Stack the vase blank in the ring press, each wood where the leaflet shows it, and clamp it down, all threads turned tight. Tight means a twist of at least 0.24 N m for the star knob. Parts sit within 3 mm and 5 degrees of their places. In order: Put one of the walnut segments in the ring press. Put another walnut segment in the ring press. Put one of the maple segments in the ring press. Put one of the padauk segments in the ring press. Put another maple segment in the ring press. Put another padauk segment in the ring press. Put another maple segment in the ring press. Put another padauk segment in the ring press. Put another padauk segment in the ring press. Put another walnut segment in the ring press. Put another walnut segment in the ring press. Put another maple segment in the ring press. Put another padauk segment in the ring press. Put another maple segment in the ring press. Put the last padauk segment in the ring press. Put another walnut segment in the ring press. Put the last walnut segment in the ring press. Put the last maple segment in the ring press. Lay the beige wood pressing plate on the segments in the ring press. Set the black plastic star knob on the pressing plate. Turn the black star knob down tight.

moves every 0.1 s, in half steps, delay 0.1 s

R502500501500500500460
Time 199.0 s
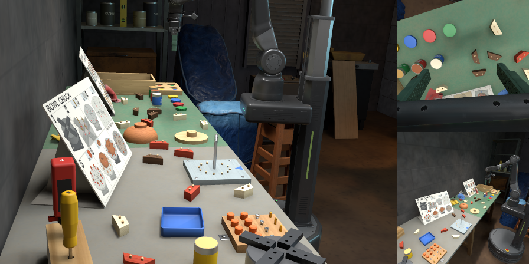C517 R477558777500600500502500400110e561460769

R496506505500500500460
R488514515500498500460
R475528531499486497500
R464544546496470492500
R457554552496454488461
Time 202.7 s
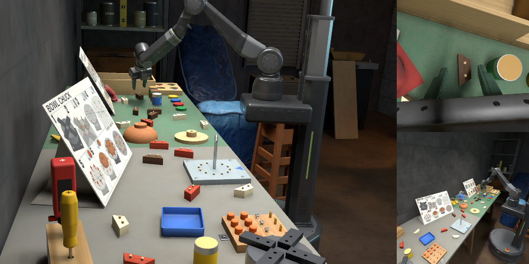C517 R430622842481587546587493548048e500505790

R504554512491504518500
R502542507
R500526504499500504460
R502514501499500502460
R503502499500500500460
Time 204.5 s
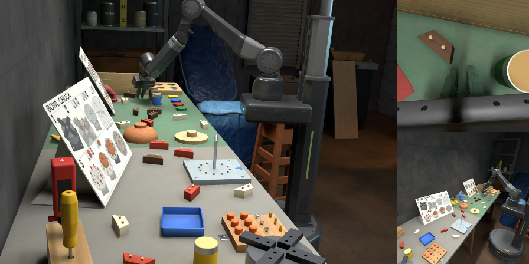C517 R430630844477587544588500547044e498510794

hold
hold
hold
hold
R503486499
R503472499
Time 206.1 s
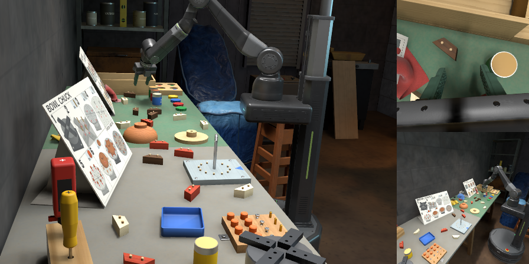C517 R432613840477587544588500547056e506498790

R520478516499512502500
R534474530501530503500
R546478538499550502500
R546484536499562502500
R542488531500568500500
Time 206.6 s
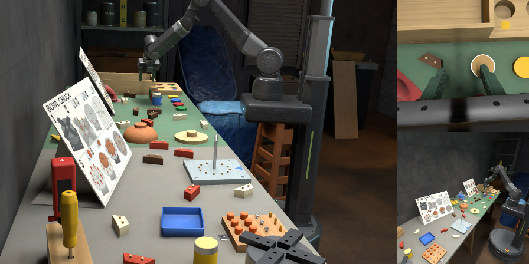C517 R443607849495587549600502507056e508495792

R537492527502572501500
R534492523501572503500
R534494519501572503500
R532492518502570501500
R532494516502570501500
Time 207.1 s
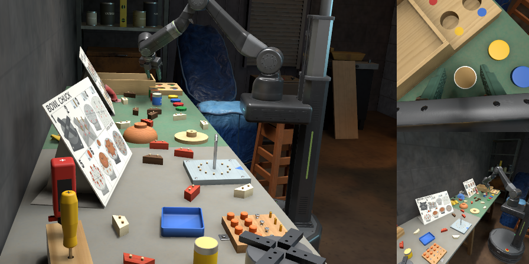C517 R451606855526587543582504442056e504502796

R532494516502570501500
R530494516502570501500
R529494515502572501500
R529494515502572501500
R527494514502570501500
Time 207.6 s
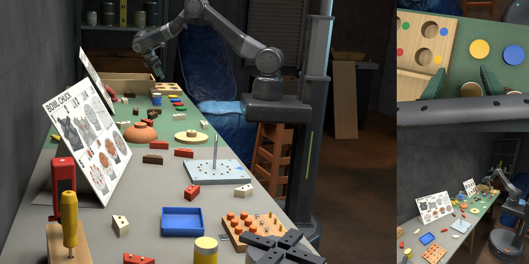C517 R459605859546587521533506406056e501510805

R527492514502570501500
R525492514502570501500
R518490515502570501500
R512488515503570499500
R497486509501570498500
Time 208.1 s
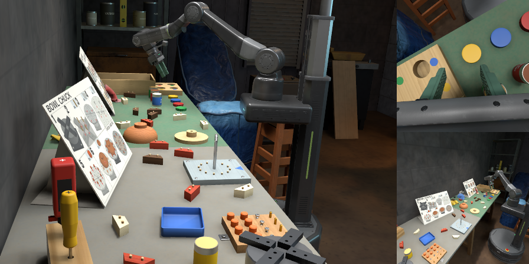C517 R463602864548586486460508409056e503517816

R481486499501570498500
R472488490503572499500
R470490484503572499500
R466490481501570498500
R466494483501570498500
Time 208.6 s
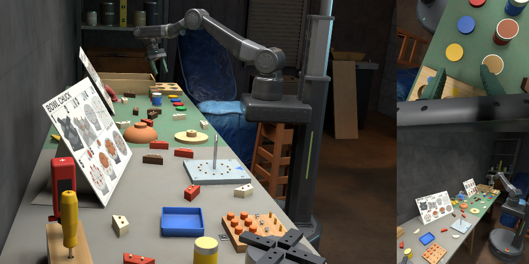C517 R456600861534586462415511449056e503525824

R466494483500572500500
R465492480500572500500
R464492482501572498500
R463494484501570498500
R465496485500570500500
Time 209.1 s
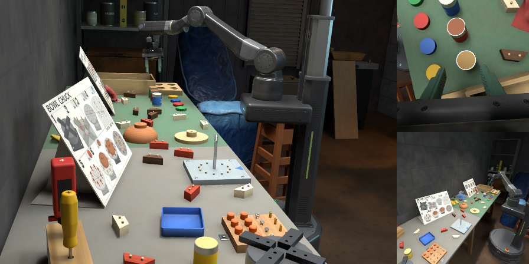C517 R445599857504586449402513514056e508518826

R465496485500572500500
R464496487501572498500
R464498489499570497500
R464500489498570499500
R465500491500572500500
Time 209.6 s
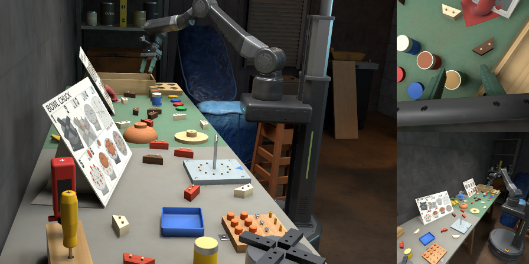C517 R434599854472586457433515573056e513507822

R467502492500572500500
R467506490498570499500
R467514492498570499500
R467520492500570500500
R469532493499566502500
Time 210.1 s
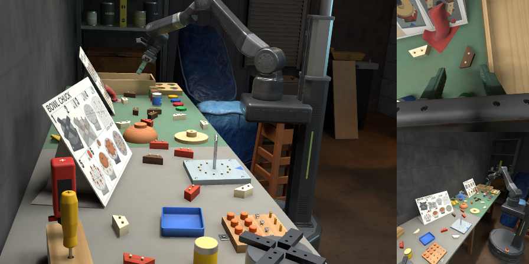C517 R424603853450585486501517599056e513499814

R473544492499558502500
R482544496500538500500
R493536497500518500500
R501518498
hold
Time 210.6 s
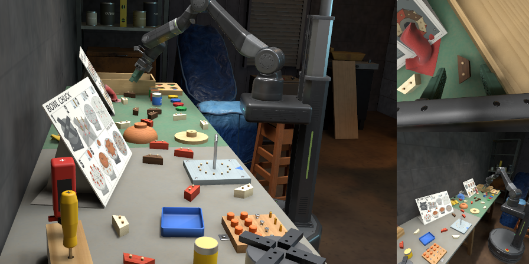C517 R420612852448585498525518595056e509503810

R503498499
hold
R501502498500500500486
R497516497
R489534494
R484556492
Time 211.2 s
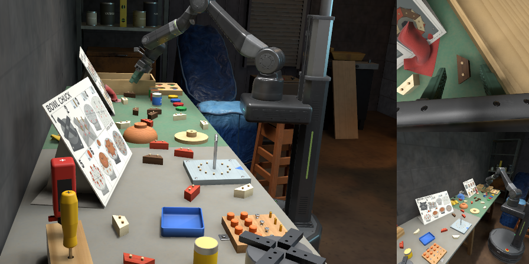C517 R419615852448585498525518595042e507506810

R483568489502500501500
R489558489
R495536492
R500514496
hold
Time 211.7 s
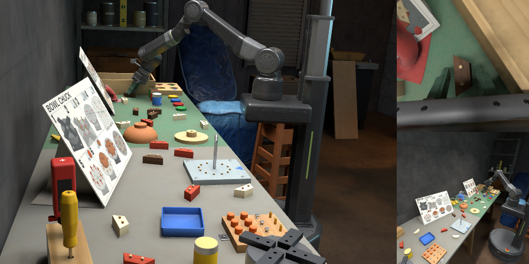C517 R416629850448585499525517595042e501514811

hold
R501502498498500499460
R501502498498500499460
R503502499498500499460
hold
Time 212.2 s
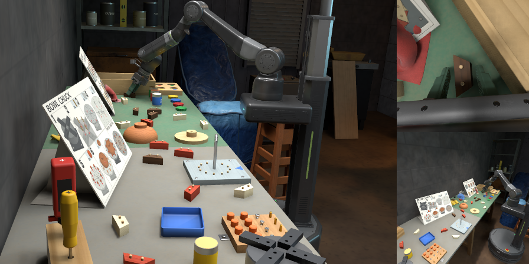C517 R416629850448585499525516595042e501515810

hold
R501500498497500501475
hold
hold
R502500501
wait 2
R503484499
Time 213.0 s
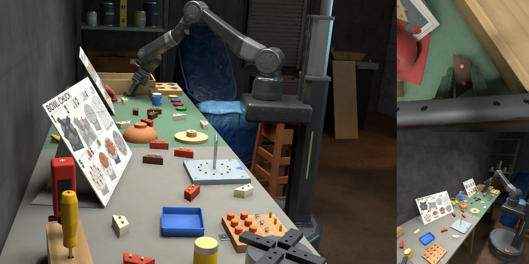C517 R416629850448585499526517595025e501515810

R503464497
R512442479500498500500
R522432453
R536440421502494501500
R547458398502490501500
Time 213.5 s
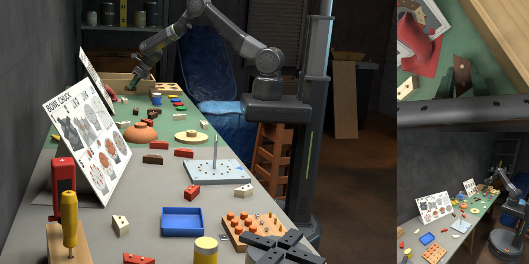C517 R420616840448585497523517596025e507501804

R551472387501488498500
R552482383501486498500
R552486383501480498500
R555488382500476500500
R555490382502474501500
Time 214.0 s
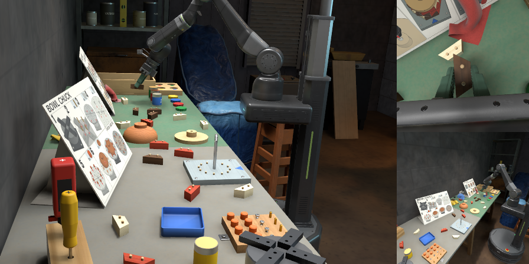C517 R432611811449586491510516598025e516487788

R555490382503470499500
R555488382503468499500
R553488381502468501500
R553488381500468500500
R555490382500468500500
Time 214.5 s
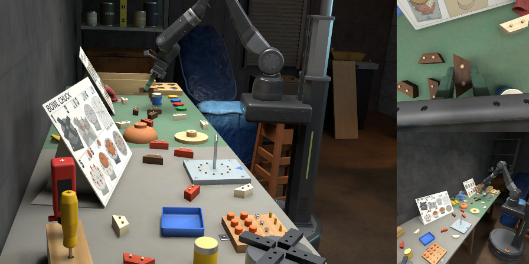C517 R448608775453586478479513597025e523478773

R555488382502468501500
R555488382502470501500
R555488382502470501500
R555488382502468501500
R556490384500468500500
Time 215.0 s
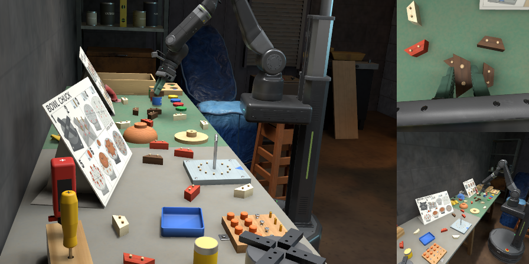C517 R462605741461586468451510587025e532473758

R556488384500468500500
R555488382502468501500
R555488382501468503500
R556488384499470502500
R555488386499470502500
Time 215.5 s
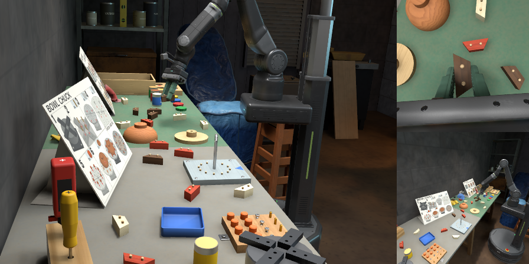C517 R477603709471586459428508569025e541471744

R556488384499468502500
R556488384501468503500
R555488386501470503500
R555488386499470502500
R557488387499468502500
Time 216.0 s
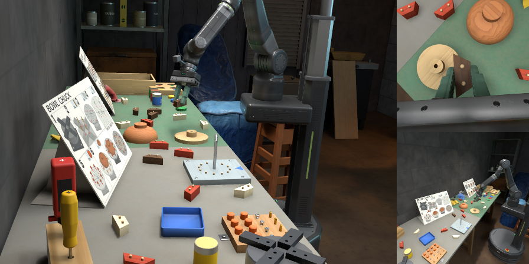C517 R490600679481587454412505547025e549472731

R557488387499468502500
R555486386499470502500
R555486386499470502500
R557488387499468502500
R556488389499468502500
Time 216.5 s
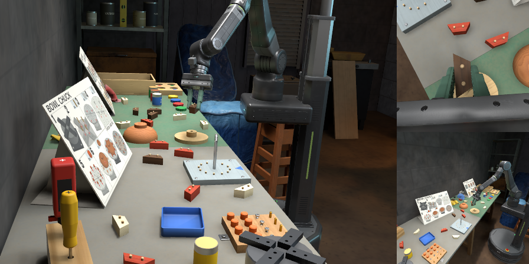C517 R505597647493587451402503519025e555477717

R554488388499472502500
R554488388497474501500
R555488388497476501500
R553488387497478501500
R553488387497484501500
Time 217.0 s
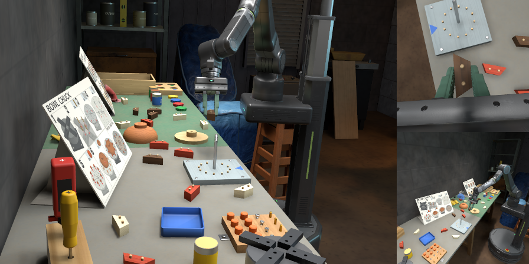C517 R520595615505587451400502493025e560487702

R554488390499488502500
R552488395499490502500
R544488405
R531492433498498499500
R521494461
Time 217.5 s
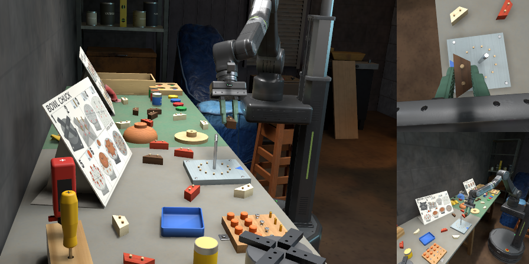C517 R533592585509587451401501484025e566500688

R508494484
hold
R500498500
hold
R499500502
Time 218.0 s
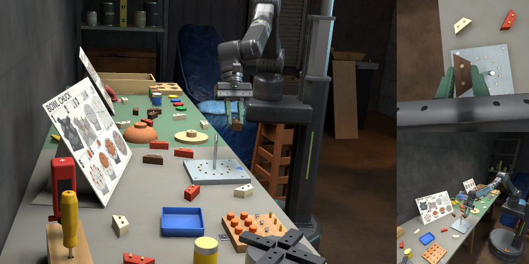C517 R534592581509587451401501484025e566501687

R500510504
R500522504
R499544502500498500500
R497564501499496502500
R497574503
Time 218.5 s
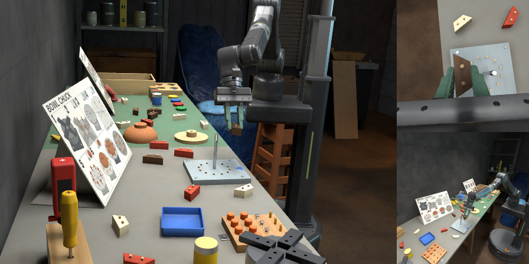C517 R534600582509587451402501482025e565506684

R497568503498498499500
R499550504
R499530502
R501512503
hold
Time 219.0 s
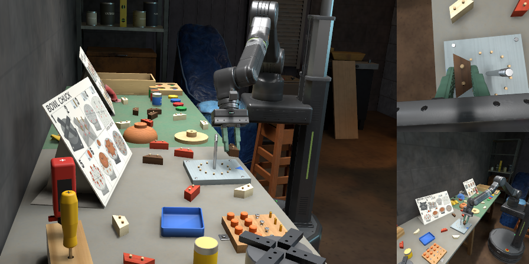C517 R534614582510586451402501481025e563512681

hold
hold
R499498502
hold
R499498504
R499498504
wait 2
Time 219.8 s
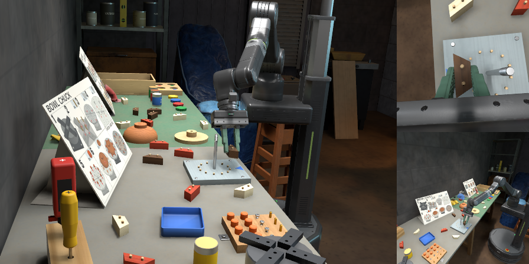C517 R533614582510586451402501481025e563512681

R499514502500498500500
R499530502
R496536500
R496530500
R497524503
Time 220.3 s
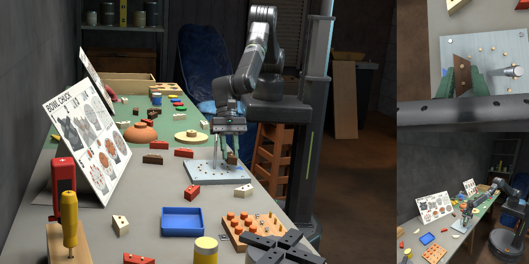C517 R533622582511586451402501480025e562516679

R499518502
R499514502
R499512502
R501506503
hold
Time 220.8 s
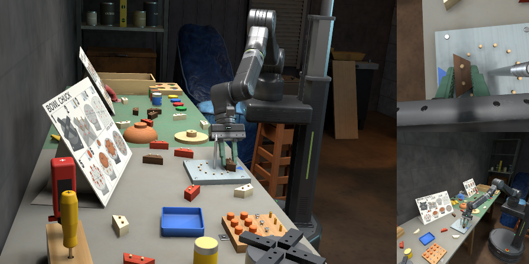C517 R532625582510586450402500480025e561519678

hold
R501500503500500500512
hold
R501498503
hold
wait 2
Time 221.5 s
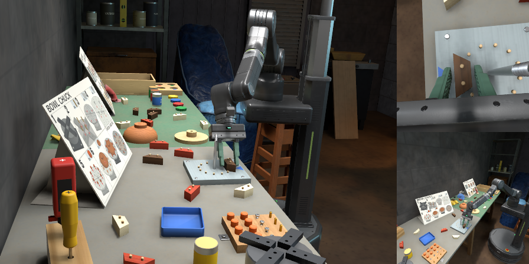C517 R532625582510586451402500480037e562518678

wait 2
R499480502
R500462504
R498450516
R493446536500498500500
R486456572501494498500
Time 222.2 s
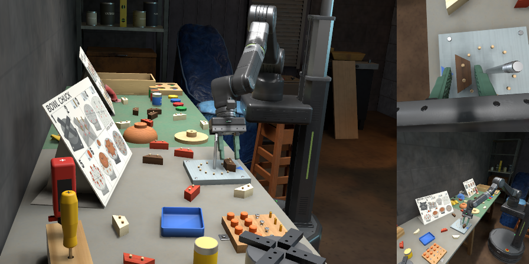C517 R532616586510586450402500480037e562510682

R480472606501488498500
R475484623501482498500
R476492628503476497500
R477500630504468495500
R478502633505462493519
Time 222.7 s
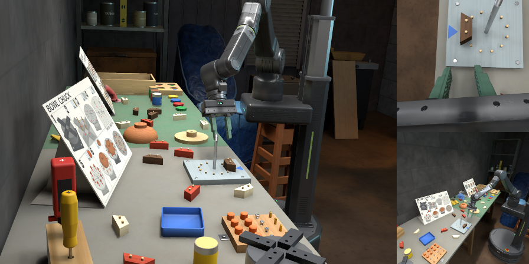C517 R526611615520586454406502465037e553494698

R478502633505460493500
R478500633504460495500
R478500635504460495500
R474500633506460496500
R468502631506460496500
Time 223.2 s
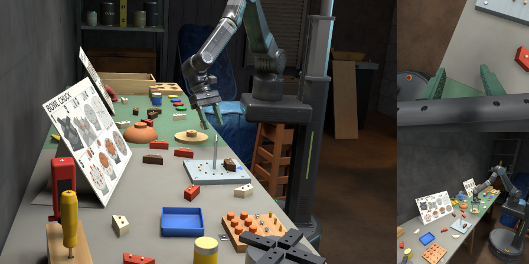C517 R520612655540586469428508431056e542488711

R462502631506458496500
R454502630508458496500
R447502625508460496500
R441502623508460496500
R434500620507460498500
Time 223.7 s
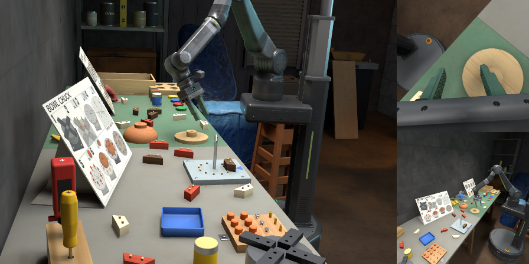C517 R509612686550586488456514411056e530489721

R427500616507460498500
R421502614509460499500
R418502610509460499500
R418502610506460500500
R416500610506460500500
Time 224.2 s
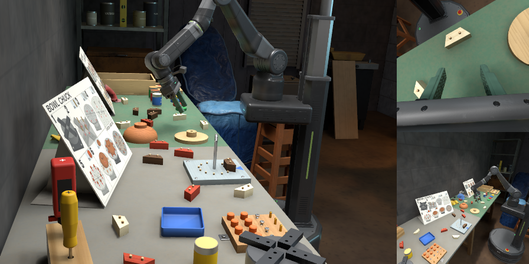C517 R488613717552585513491520402056e518495729

R416500610508462501500
R415502609507466503500
R415502607506472502500
R420500600504480501500
R428502591504488501500
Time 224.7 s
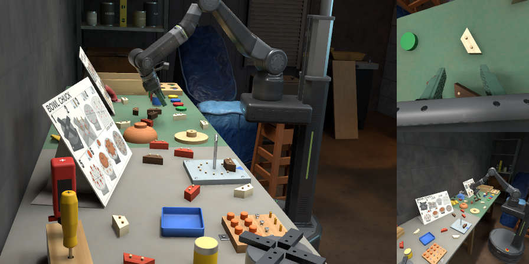C517 R464613750544584532522524405056e506502740

R447500568
R467500543502496501500
R483500522
hold
hold
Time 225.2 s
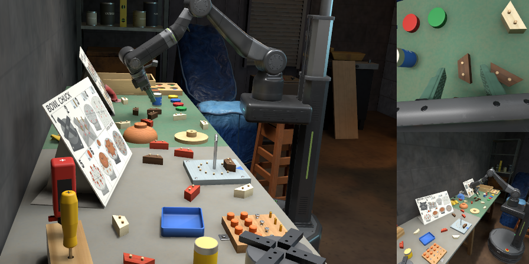C517 R455613760543584534525525406056e502506745

hold
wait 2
R504500500
hold
R502498501
hold
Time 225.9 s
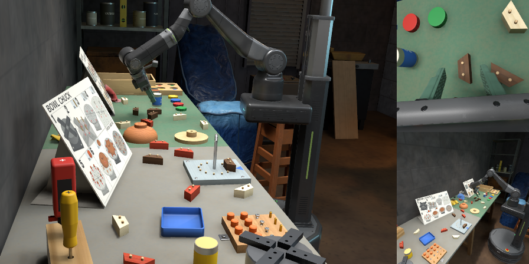C517 R456613760543584534525526407056e502506745

hold
R502506505494500500492
R505516510486500497500
R507532515476500495500
R509546521469500493500
R510552519473502492500
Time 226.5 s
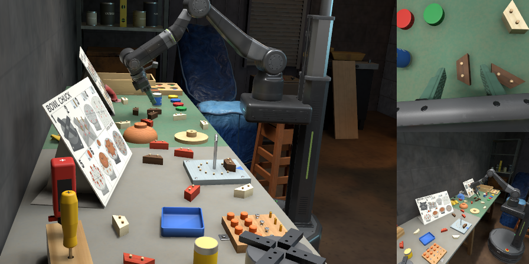C517 R457619762545586523526512404048e499508751

R508552512482502496500
R507542505492500499500
R506526502
R504512501498500499500
hold
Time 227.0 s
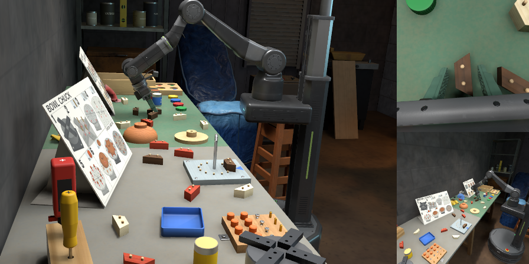C517 R458630764548587513525500403048e495514753

hold
R502498501502500501460
R502498501502500501460
R502498501500500500460
R502498501500500500463
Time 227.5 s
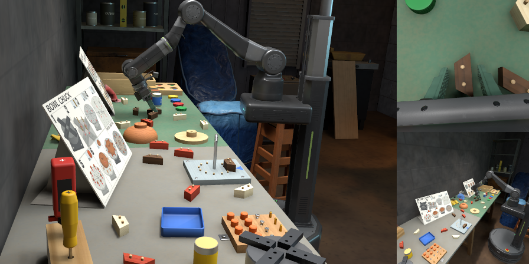C517 R458630765548587513525500403027e495514753

hold
hold
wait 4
R500482500
R501460496
R508432484499502502500
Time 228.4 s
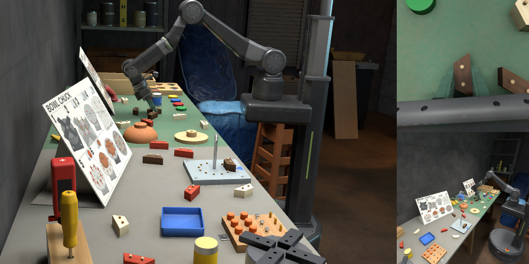C517 R458628764548587513525500403025e497511753

R513414464500504500500
R522422429500510500500
R531442399498516499500
R538464382499524497500
R540482376501530498500
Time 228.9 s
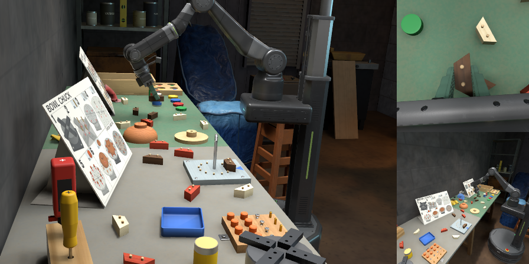C517 R463609746549587508516500401025e507499745

R540494374500534500500
R541498372497536501500
R539498372498538499500
R539500372498540499500
R539500373498540499500
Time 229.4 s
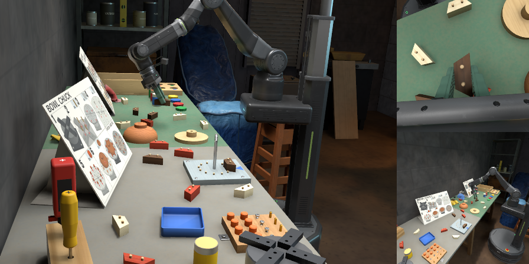C517 R473608710549587492483501402025e515497732

R539500373498538499500
R537500373497538501500
R535500372497540501500
R535498372497540501500
R537498373500538500500
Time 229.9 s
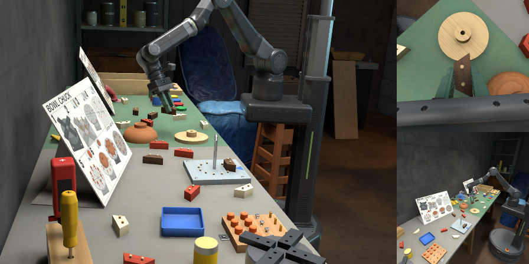C517 R484608671542587473445500416025e523496719

R537498373500538500500
R535500372497538501500
R534500374497540501500
R536500375497540501500
R534498374497538501500
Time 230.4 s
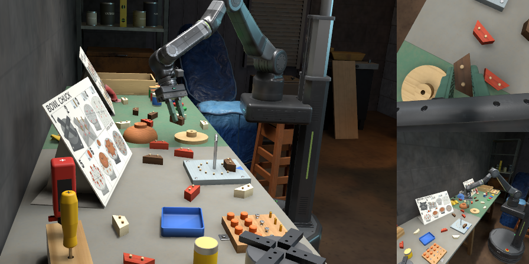C517 R492608639531587461421501438025e533499706

R534498374499538502500
R533500376499538502500
R534500374497536501500
R533502376498530499500
R535504378499526502500
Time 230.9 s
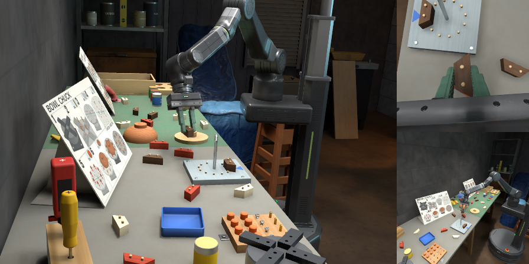C517 R501608604516587453405500468025e544509690

R532512384499518502500
R530520396497512501500
R521528431
R511526464
R502514488
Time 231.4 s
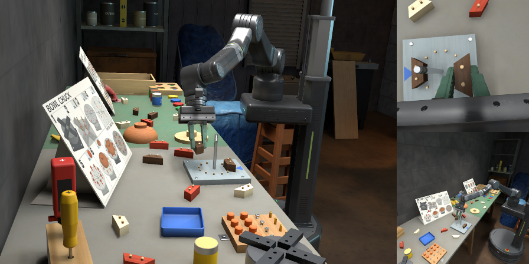C517 R508614577510587452402500480025e550527678

R501504498
hold
hold
R501514503
R503530503500502500500
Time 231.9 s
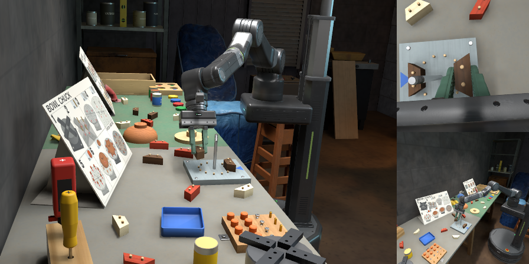C517 R508617577510587451402500480025e549528678

R506536502
R507532503
R505526504
R503518503
R501514503
